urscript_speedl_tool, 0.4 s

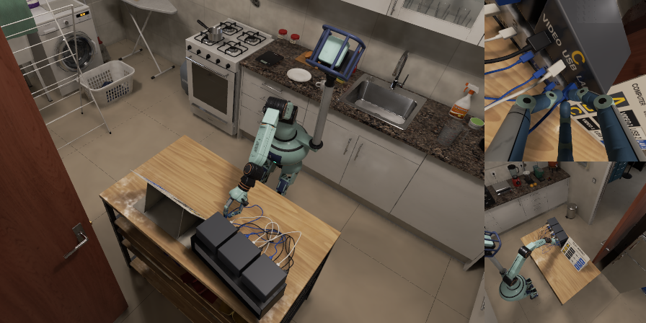R 14 1411 991, -46 75 -47, -88 -31 37, 11, tips 0 -13 147, 12 7 146, -12 7 146. Base. Camera 1574, 4 72 69, 100 -6 0

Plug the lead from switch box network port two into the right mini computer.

speedl(in_tool([-0.003, -0.004, 0.000, 0.00, 0.00, 0.00]), a=5)
rq_move(255)
set_thumb([0.000, 0.022, -0.009])
set_index([-0.025, -0.014, -0.013])
set_middle([0.025, -0.016, -0.013])
set_base([0.000, 0.000, 0.000])
